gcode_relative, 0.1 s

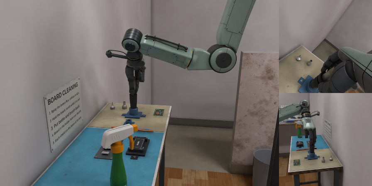R 532 69 130, 2 1 -100, 32 -95 -1, 28, tips 18 32 149, 30 79 150, 8 79 150, -14 51 67. Camera -5 1041 457, 44 -85 -30, -89 -46 -2

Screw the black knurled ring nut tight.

G91 G1 X0.0 Y0.0 Z0.0 A0.0 B0.0 C0.0 S12.7
